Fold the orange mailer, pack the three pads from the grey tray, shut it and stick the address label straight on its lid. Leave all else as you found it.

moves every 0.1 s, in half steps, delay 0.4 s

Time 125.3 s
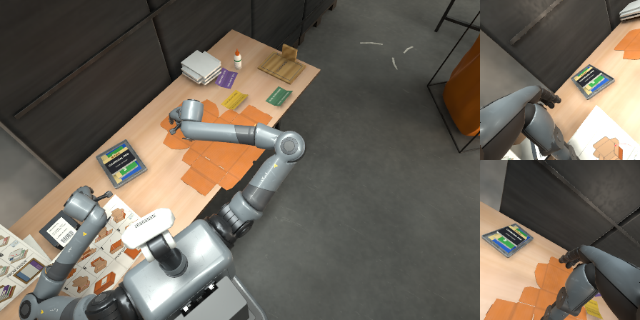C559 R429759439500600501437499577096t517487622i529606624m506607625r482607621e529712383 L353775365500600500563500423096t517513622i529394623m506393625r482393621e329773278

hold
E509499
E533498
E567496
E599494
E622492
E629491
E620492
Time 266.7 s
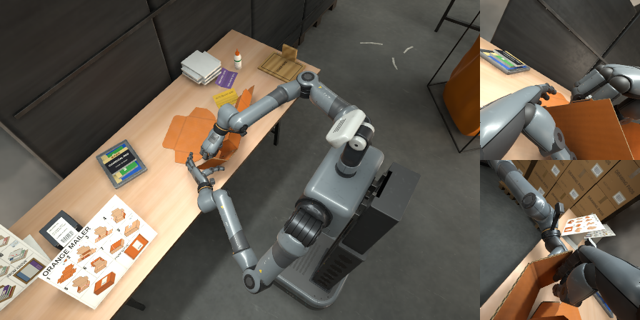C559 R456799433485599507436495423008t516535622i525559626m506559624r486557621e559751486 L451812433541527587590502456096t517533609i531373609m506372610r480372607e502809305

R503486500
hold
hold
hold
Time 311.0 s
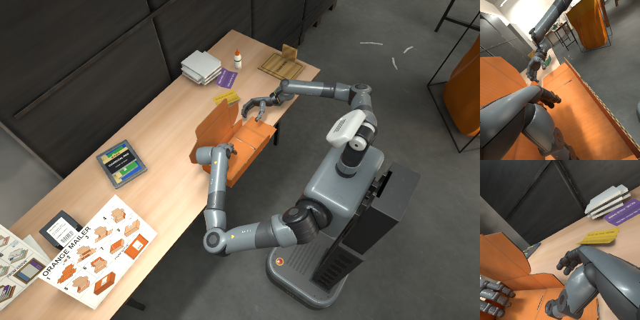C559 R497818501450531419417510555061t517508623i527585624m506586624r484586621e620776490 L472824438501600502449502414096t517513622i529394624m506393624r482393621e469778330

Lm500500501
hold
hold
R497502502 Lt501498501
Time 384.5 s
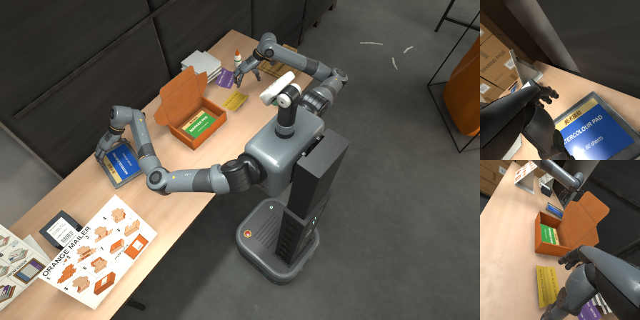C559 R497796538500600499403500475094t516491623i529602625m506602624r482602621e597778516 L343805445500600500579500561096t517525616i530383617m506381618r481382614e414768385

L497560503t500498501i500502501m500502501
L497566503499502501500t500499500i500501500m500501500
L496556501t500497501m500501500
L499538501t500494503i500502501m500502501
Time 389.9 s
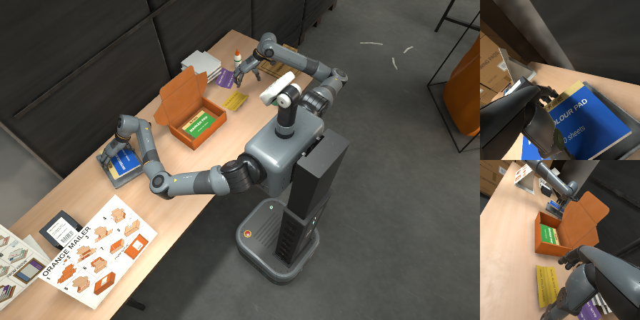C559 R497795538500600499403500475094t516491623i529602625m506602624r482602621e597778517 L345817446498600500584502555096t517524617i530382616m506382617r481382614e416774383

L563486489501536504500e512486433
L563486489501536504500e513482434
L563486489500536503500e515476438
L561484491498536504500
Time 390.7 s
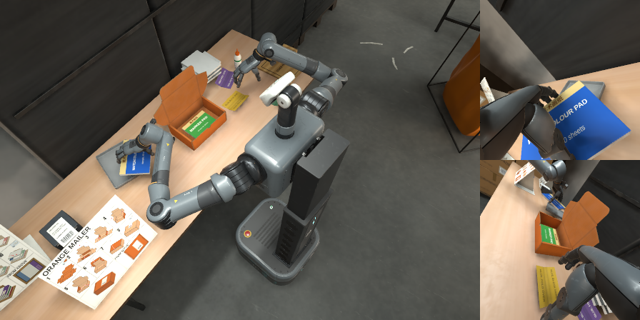C559 R497795538500600499403500475094t516491623i529602625m506602624r482602621e597779517 L370808441492600503600508505096t517524617i530382616m506382617r481381614e419768352

L571486517501536504500
L573488531500536503500i500514505r499503501
L575490548498534504500i500514505r499503501
L573492563500530503500i500514505r499503501e482532537
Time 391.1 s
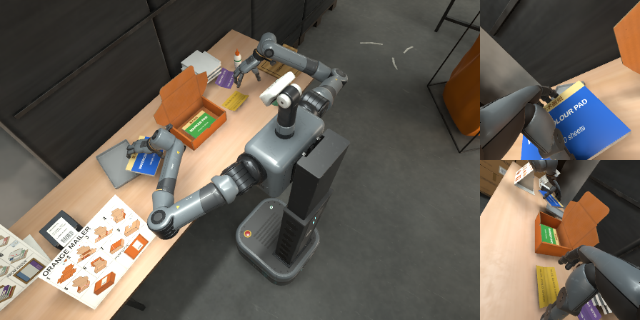C559 R497795538500600499403500475094t516491623i529602625m506602624r482602621e597778517 L384806440489599505597512478096t517524617i530382616m506382617r481381614e423762342

L568496576500524503500i500514505r499502501e476544560
L562498581500518503500i500514506r499502501e475552579
L559498587501514501500i500513506r499502501e477550588
L559500587500514500500t501477508i500514506r499503501e481542592
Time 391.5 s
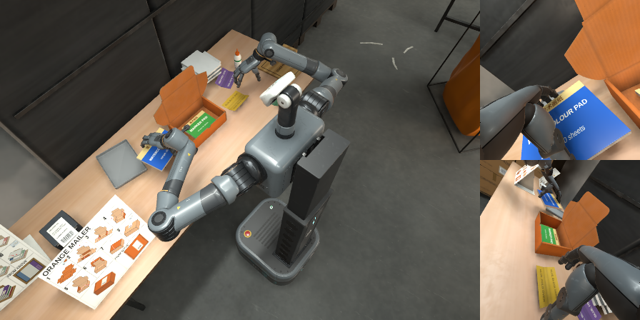C559 R497795538500600499403500475094t516491623i529602625m506602624r482602621e597778517 L400803448487599508587515453096t517524617i530382616m506382617r481381614e424761340

L559502587500512500500i500514505r499503501e488536597
L558504585501508501500i500514505r499503501e496532603
L556504587501506501500i500513505r499503501e502526603
L554506584i500513505r499502501e508520598
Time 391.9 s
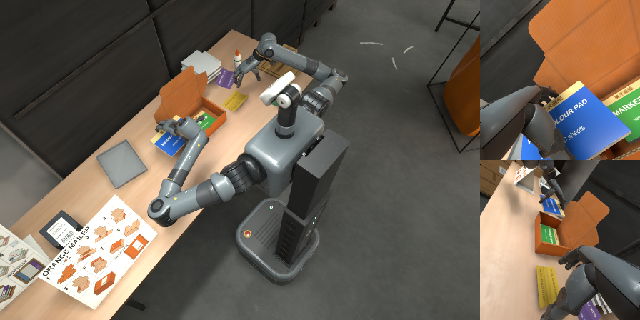C559 R497795538500600499403500475094t516491623i529602625m506602624r482602621e597778516 L414803466487599510580517442096t517523617i530382616m506381617r481381613e419771356

L548506578500504500500i500513505r499502501e512514588
L542504565i500513505m500508503r499502501e512504573
L530502546i500513505r499503501
L517500525i500513505r499503501
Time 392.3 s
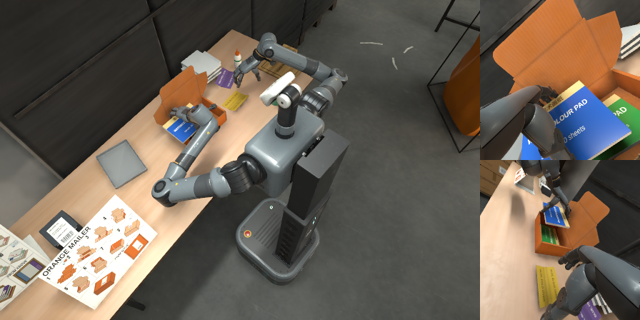C559 R497795538500600499403500475094t516491623i529602625m506602624r482602621e597779517 L426804485487599511576517438096t517524617i530382616m506382617r481381613e417778378

L508498509i500513505r499503501
L501498501503502500500i500513505r499502501
Li500513505r499502501
L499500499500500500500i500513505r499502501
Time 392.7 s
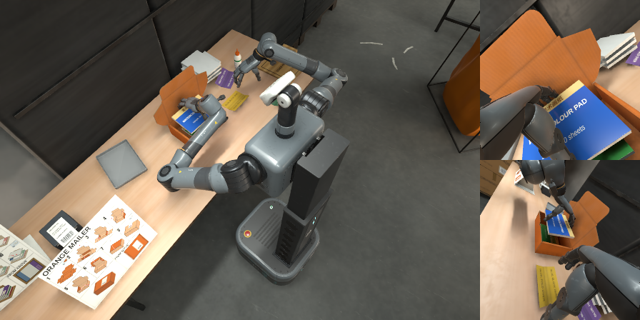C559 R497796538500600499403500475094t516491623i529602625m506602624r482602621e597778517 L434805498487599510575517437096t517524617i530382616m506381618r481381613e420780394

Li500513505r499503501
L500508500501500501500i500513505r499503501
L500524500503500503500i500513505r499503501
L497542500504500504500i500513505r499502501
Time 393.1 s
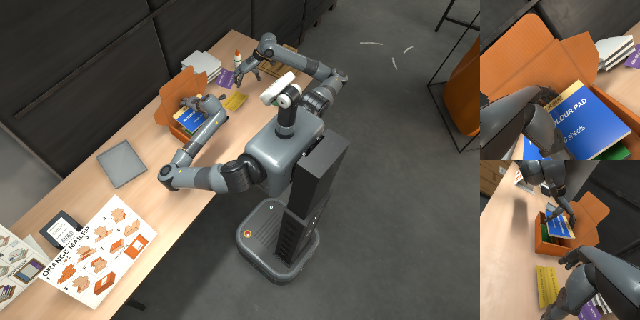C559 R497795538500600499403500475094t516491623i529602625m506602624r482602621e597778516 L434805498487598512575518436096t517524617i530382616m506381618r481381613e420780395

L499554499505500506500i500513505r499502501
L501554499t500477507i500513505r499502501
L500548500497500497500i500513505r499503501
L500538500492500491500t500478507i500513505r499503502e503504500
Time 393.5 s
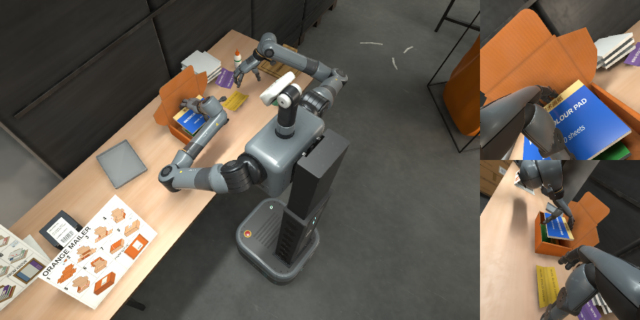C559 R497795538500600499403500475094t516491623i529602625m506602624r482602621e597778517 L434809498485598513575520437096t517524617i530382616m506381618r481382613e421781395

L500530500488500487500i500514505r499503502e500498506
L499518501489500485500t500479507i500513505r499503502
L499508501t500480507i500513505m500508502r499504502
Li500513505r499505502
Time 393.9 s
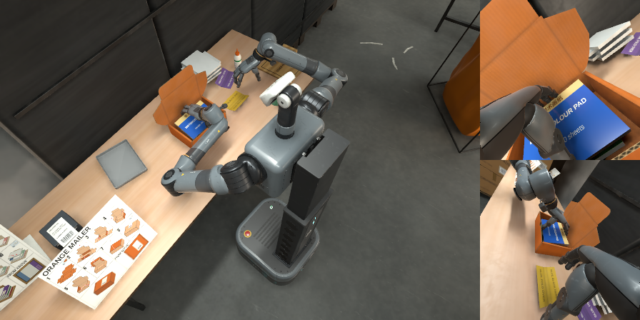C559 R497795538500600499403500475094t516491623i529602625m506602624r482602621e597778517 L434820498485598513575520437096t517523617i530381616m506381618r481382613e423786393

Li500513505r499505502
Lt500479507i500513505r499504502
Lt500489504i500506503m500504501r499502501
Lt500499500i500499500m500499500r500499500
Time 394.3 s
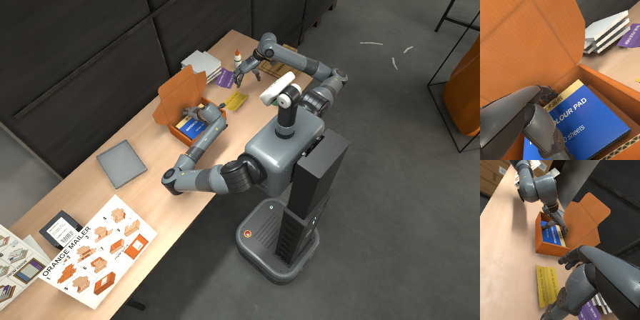C559 R497795538500600499403500475094t516491623i529602625m506602624r482602621e597779517 L434824498492599507576511436096t517523617i530382616m506381618r481382614e423786394

Lt500501499i500499499m500499499r500499499
Lt500502499i500499498m500498498r500498499
Li500499499m500498498r500498498
L501500499i500499499
Lt500502499
Lm500497498
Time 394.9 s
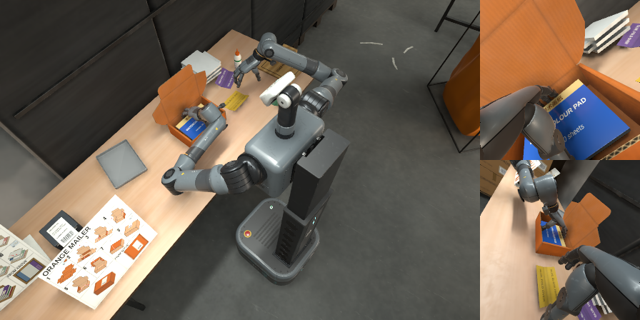C559 R497795538500600499403500475094t516491623i529602625m506602624r482602621e597779517 L434824498492599507576511436096t517524616i531380615m506380618r481380614e423786394

Lt500503498
hold
hold
Lt500503498m500498499
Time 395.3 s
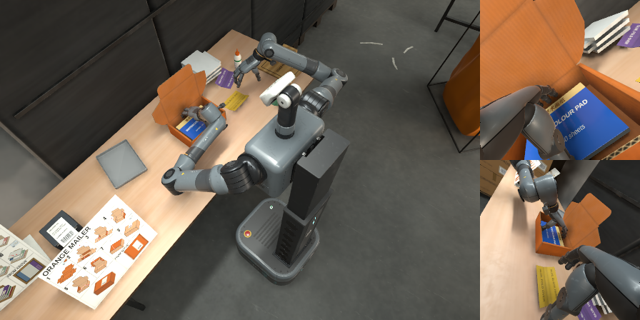C559 R497795538500600499403500475094t516491623i529602625m506602624r482602621e597779517 L434824498492599507576510436096t517523617i531379613m506379616r481379612e423786394

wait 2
L497494500501500504500
L499484499504500507500t500503499
L500476500508500509500t500502500i500501501m500500501r500501501
L501472499509500510500m500501501
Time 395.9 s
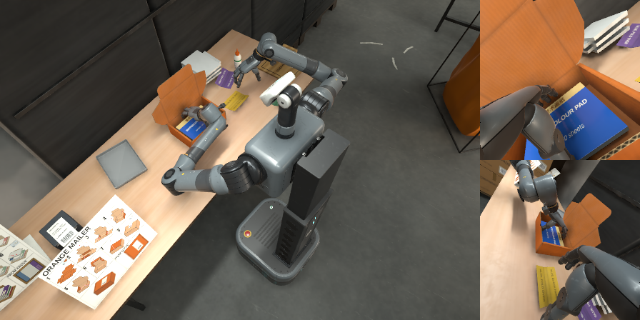C559 R497795538500600499403500475094t516491623i529602625m506602624r482602621e597779517 L434824498492599507576511436096t517522617i531378613m506378615r481379612e423786394

L503468497508500509500t500497501i499505504m500506504r500505503
L503460497505500506500i499506504m500507504r501505504
L506448497501500501500t499492503i499510506m500511506r501510506
L509442495496500496500t499498501i500504502m500501500r501506504e491476511
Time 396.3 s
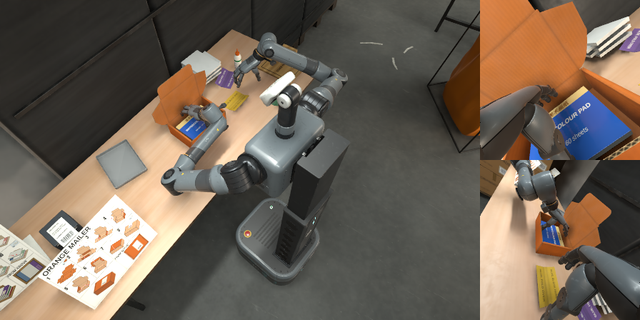C559 R497795538500600499403500475094t516491623i529602625m506602624r482602621e597779517 L434820498487598511575518436096t517524617i531379614m506377616r481379612e422785393

L509446495495500494500t499494502i500505502m500502500r501505503e489474512
L506460495496500496500t500501499i500503502m500503502r500503502
L503476497t500495503i499505504m500507505r500505503
Lt500498501i500502502m500504503r500505502
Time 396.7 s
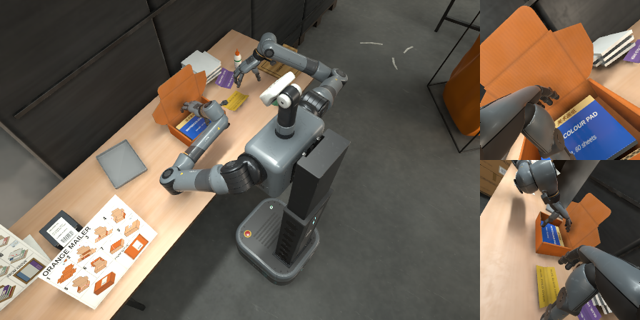C559 R497795538500600499403500475094t516491623i529602625m506602624r482602621e597779517 L434812498483598514575522437096t517520618i530385618m506385620r481385616e422784393

Lt500496502i499505503m500505502r500504501
Lt500496501i500502501m500501500
Lt500487504i499508503m500504501
Lt500500501i500502501m500502501
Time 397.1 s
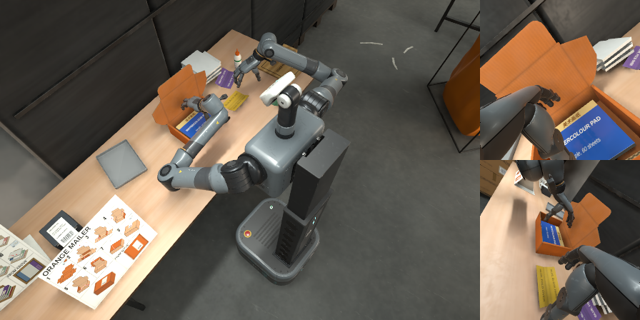C559 R497795538500600499403500475094t516491623i529602625m506602624r482602621e597779517 L436803497486598512575518436096t517516620i529391622m506390623r482392621e420780395

Lt500499500i500503501m500501500
Lt500504499i500499500m500501500r500501500
R500492500e500494500 L501492499i500498500r500501500e500492500
R500480500e500480500 L501480499r500500501e500480500
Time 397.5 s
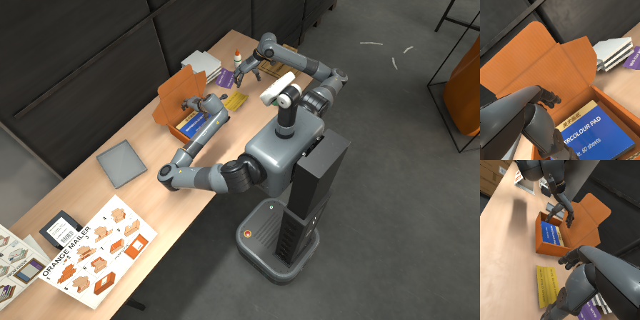C559 R497795538500600499403500475094t516491623i529602625m506602624r482602621e597779517 L436803497486598512575518436096t517508623i529396624m506394624r482395621e420780395

R500466500e500466500 L500466500r500499500e500466500
R501454499e500458500 L499454499e501458501
R501444499e499454501 L500444500e500454503
R499450499e499456501 L501450499e500454503
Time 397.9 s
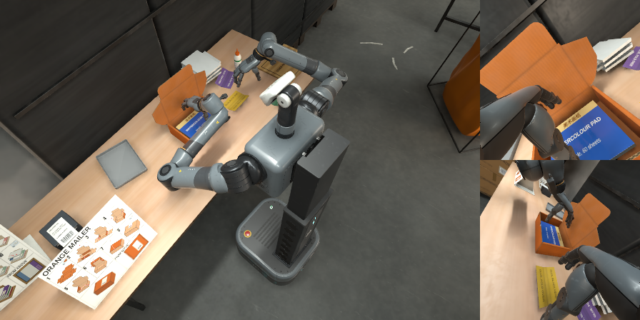C559 R497795538500600499403500475094t516491623i529602625m506602624r482602621e597778517 L436802497486598512575518436096t517511622i529397624m506395625r482396621e420779395

R500456500e500456500 L500456500e499456501
R500460500e500458500 L499460499e500458500
R500460500e501460499 L500460500e500460500
R500460500e500460500 L500462500e501460501
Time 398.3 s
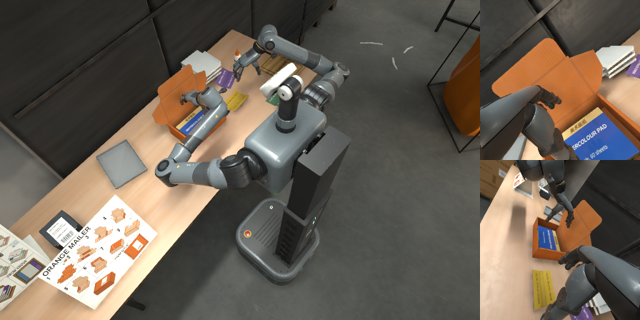C559 R497784538500600500403500475094t516491623i529602625m506602624r482602621e597770517 L436791497486598512575518436096t517511622i529397625m506395625r482395621e420771396

R500458500e500458500 L500460500e501460501
R500458500e500458500 L500458500e500458500
R500462500e501460499 L500462500e500458500
R500472500e502464496 L500472500e500462497
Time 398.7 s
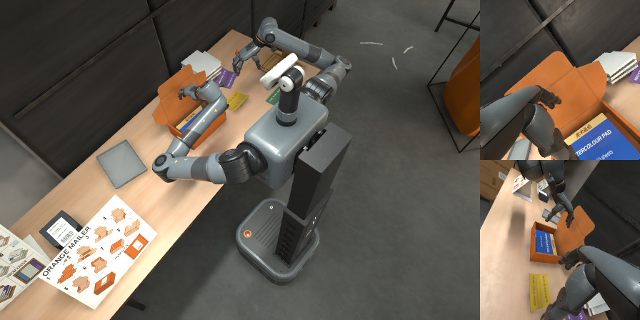C559 R497776538500600499403500475094t516491623i529602625m506602624r482602621e597760517 L436783497486598512575518436096t517511622i529397625m506395625r482395621e420761396

Re500480497 L499486499
hold
R499500499
hold
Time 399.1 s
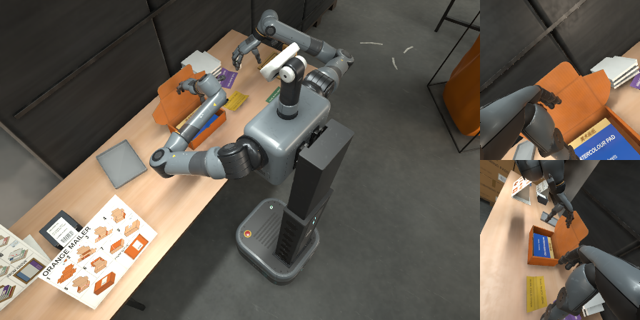C559 R497766538500600499403500475094t516491623i529602625m506602624r482602621e597751517 L436774497486598512575518436096t517511622i529397625m506395625r482395621e420752396

R500498500
Rt500503500i500498500m500498500r500498500 L501498499
R494502503493510501500t500504501r500497500 L503492497
R481508506481522503500t500509502i500496501m500497500r501494500 L503482497
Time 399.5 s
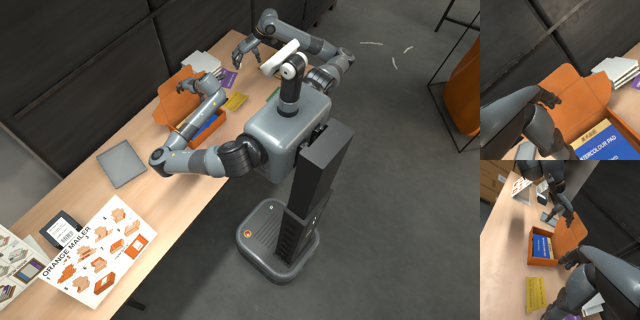C559 R497766538500600499403500475094t516491623i529602625m506602624r482602621e597749516 L436773497486598512575518436096t517511622i529397625m506395625r482395621e420750395

R474512510477528504500t500504500i500497500m500496500r500496500 L503472500
R472512511477528504500t500504501m500498501r500495500 L503466500
R474512510476528506500t500510501i500494501m500496501 L504458496
R474510510476528506500t500500499i500499499m500496500r500496500 L506448495t500499500i500499500m500501500r500502500
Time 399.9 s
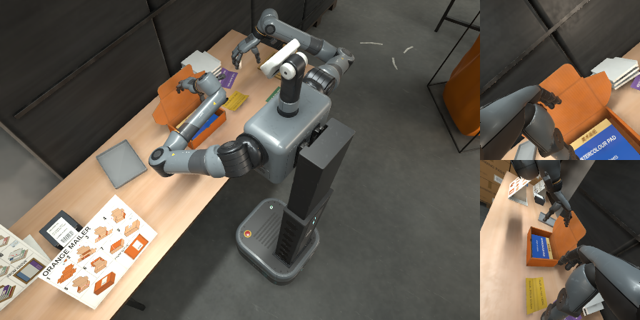C559 R496766538499600495402498480089t516494624i528600625m506600624r483600621e597749516 L436772496486598512575518436096t517511622i529397625m506395625r482395621e420750395

R471512510477528504500t500502499i500497500m500496500r501494500 L504440496
R467512511477530504500t500498498i500497499m500495499 L499438499t500495501i500501500m500502500
R461512516477530504500t500501499i500496500m500495500r501494500 L483448505t500493501i499506500m500505500r500505500
R455512519477528504500t500504500i500495500m500494500r501495500 L464462514503500503500t500492501i499508500m500507500r501506500e491474502
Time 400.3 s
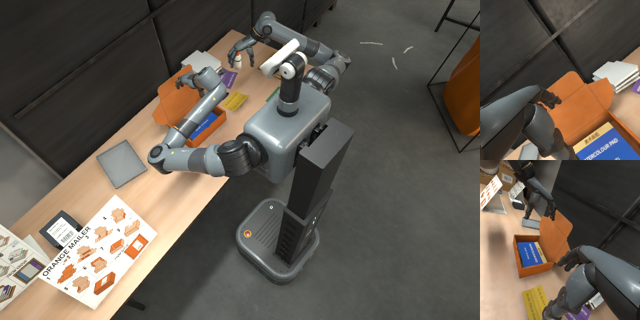C559 R490768540494598480400494499080t517500625i528596625m506597625r483595621e594753516 L437765496486598512575518436096t517511622i529397625m506395625r482395621e420748397

R447514518476528506500t500505500i500495500m500495500r501495500 L451478520504500504500t500489500i499511500m500511500r501511500
R439514522476528506500t500507500i499494500m500494500r500495500 L445490523504502504500t500488500i499512500m500512500r501512500
R435512526477528504500t500504500i499491500m500495500r500495500 L445498523505502506500t500488500i499512500m500512500r501512500
R432512526477530504500t500505500i499494500m500494500r500495500 L445500523505500506500t500487500i499512500m500512500r501512500
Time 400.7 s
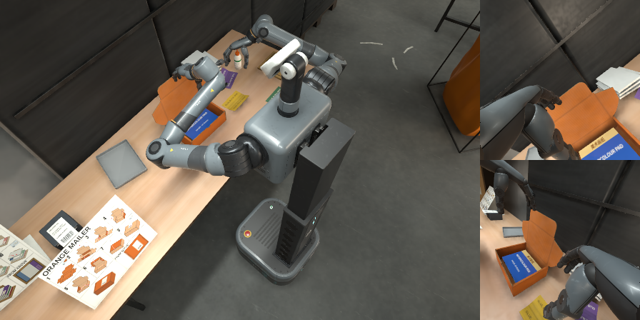C559 R482771542484591463403493525071t517503623i528591625m506590624r484587621e590756517 L435752496486598512575518436089t517505623i528401625m506399625r483399621e419743400

R431514525477530504500t500505500i500495500m500495500r500495500 L446504521504500504500t500486500i499512500m500512500r501512500
R431514525477528504500t500506500i500495500m500495500r500495500 L452504519504500504500t500488500i499512500m500512500r501512500
R431520516480524505500i500495500m500495500r500495500 L467514514504500504500t500501500i500501500m500501500r501507500
R432530505483520505500t500504500i500495500m500495500r500495500 L481526509t500492498i500505499m500503499r501506500
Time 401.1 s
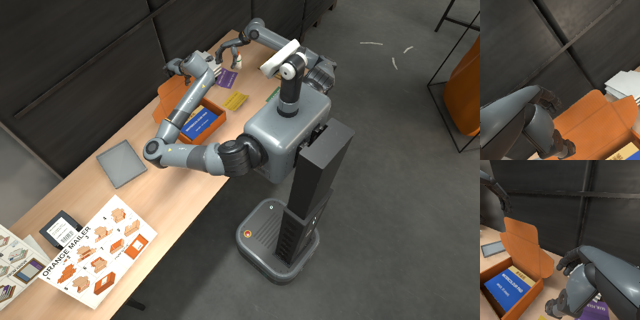C559 R468774547472583451411496545057t517509624i527582625m506584625r484581621e581760518 L423750501482597515574523436061t517491624i527415625m506413625r484413621e417740399

R447538489489514502500t500504500i500495500m500495500 L490532507t500499500i500503500m500504500r500503500e500506494
R463542474t500504500i500495500m500495500r500497500 L494532505t500497500m500505500r500503500
R474542465501500501500t500504500 L494530505t500499501m500504501
R476540465t500506500i500497500m500496500r500497500 L496528504t500493499i500504499m500501499r500505500
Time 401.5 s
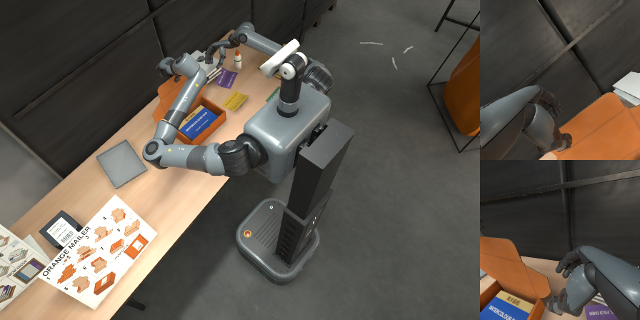C559 R454776551461574445420502560047t517514624i526577625m506578625r485576621e569763519 L415752505480596517573526437038t517480624i526426625m506424625r485425621e417740398

R479536471t500510500i499494500m500495500r501492500 L497524503t500500501i500501500m500501500r500501500
R483530478t500511500m500495500r500496500 L497518503t500496500i500504500m500505500r500505500
R491516487t500504500i499494500m500495500r500496500 Lt500497500m500508500r500505500
Rt500504500i500495500m500495500r500496500 Lt500495500i500504500m500505500
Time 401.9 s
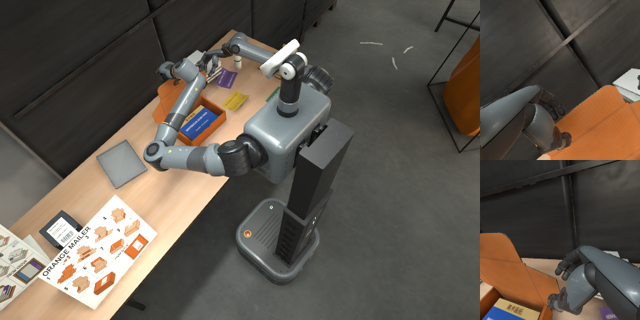C559 R444786546457570443423504564036t517519624i526571625m506572625r485572621e563768517 L413759507480596517573527437032t517478624i526429625m506428625r485429621e417742397

R501500499t500504499i500496499m500499500 Lt500496500i500505500m500505500r500504500
Rt501512497i499493498m500497499r501494500 Lt500496500m500504500r500504500
Rt500502500i500496500m500496500r500498500 L500500500t500496500i500505500m500505500r500505500
Rt500501501i500497501r500495500 Lt500495500i500505500m500505500r500506500
